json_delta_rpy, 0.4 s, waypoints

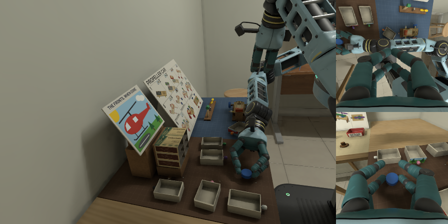R 388 379 43, 18 91 -37, 98 -19 -1, 26, tips 19 -21 131, 19 21 131, -19 22 131, -19 -22 131. L 353 202 291, 16 -38 -91, -7 -92 38, 0, tips 18 5 130, 19 -8 131, -19 -7 130, -19 7 130. Base. Camera 407 847 450, 35 -84 -41, -94 -32 -14

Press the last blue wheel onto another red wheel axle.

{"right": {"position": {"x": 31.1, "y": -101.5, "z": 51.9}, "rotation": {"roll": -19.5, "pitch": 9.0, "yaw": -18.9}, "thumb": {"thumb_x": 0.0, "thumb_y": 0.5, "thumb_z": -0.8}, "index": {"index_x": 0.0, "index_y": -0.8, "index_z": 0.3}, "middle": {"middle_x": 0.0, "middle_y": -5.0, "middle_z": -1.0}, "ring": {"ring_x": 0.0, "ring_y": 4.5, "ring_z": -0.9}}, "left": {"position": {"x": -0.4, "y": -0.6, "z": 0.3}, "thumb": {"thumb_x": 0.0, "thumb_y": -2.4, "thumb_z": -1.0}, "index": {"index_x": 0.0, "index_y": 3.7, "index_z": -2.2}, "middle": {"middle_x": 0.0, "middle_y": 3.7, "middle_z": -1.3}, "ring": {"ring_x": 0.0, "ring_y": -3.1, "ring_z": -1.4}}}
